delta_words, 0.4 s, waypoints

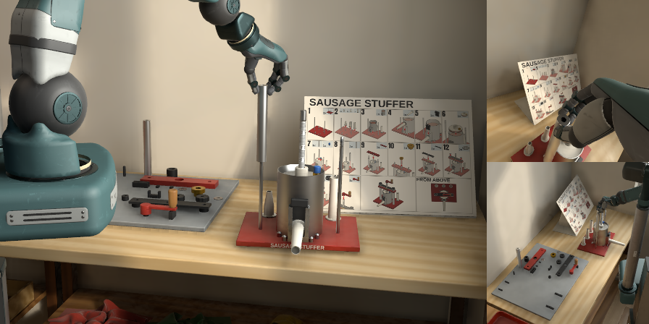R 43 209 1436, -8 90 43, 95 -6 30, 14, tips 16 32 124, 24 62 125, 6 60 125. Base. Camera 1391, 0 25 97, 100 -1 0

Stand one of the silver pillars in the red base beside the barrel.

R down 105 tipaway 0 close 14t501514495i499492497m501494497 B500500500
